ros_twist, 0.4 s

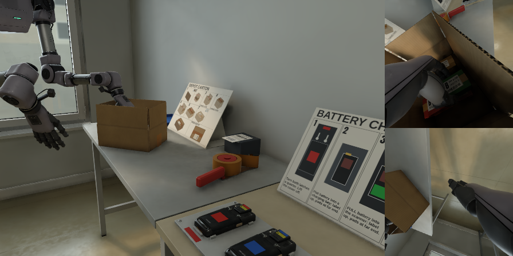R 442 -109 191, -36 92 -14, 13 -10 -99, 30, tips 56 104 74, 30 143 97, 5 154 102, -20 144 97, -44 122 85. L 480 219 102, -17 -13 -98, -98 -3 18, 41, tips 15 -18 124, 23 -74 125, 5 -74 125, -12 -41 57, -27 -39 52. Base. Camera 1283 -845 434, -36 89 -26, 93 38 1

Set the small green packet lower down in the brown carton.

right_twist: {linear: {x: 0.000, y: 0.000, z: 0.000}, angular: {x: 0.00, y: 0.00, z: 0.00}}
right_gripper: {position: 0.030}
right_thumb: {thumb_x: 0.000, thumb_y: 0.000, thumb_z: 0.000}
right_index: {index_x: 0.000, index_y: 0.000, index_z: 0.000}
right_middle: {middle_x: 0.000, middle_y: 0.000, middle_z: 0.000}
right_ring: {ring_x: 0.000, ring_y: 0.000, ring_z: 0.000}
right_little: {little_x: 0.000, little_y: 0.000, little_z: 0.000}
left_twist: {linear: {x: 0.000, y: 0.000, z: -0.067}, angular: {x: 0.00, y: 0.00, z: 0.03}}
left_gripper: {position: 0.026}
left_thumb: {thumb_x: 0.000, thumb_y: 0.000, thumb_z: 0.000}
left_index: {index_x: 0.000, index_y: 0.000, index_z: 0.000}
left_middle: {middle_x: 0.000, middle_y: 0.000, middle_z: 0.000}
left_ring: {ring_x: 0.000, ring_y: 0.000, ring_z: 0.000}
left_little: {little_x: 0.000, little_y: 0.000, little_z: 0.000}
cmd_vel: {linear: {x: 0.000, y: 0.000}, angular: {z: 0.000}}
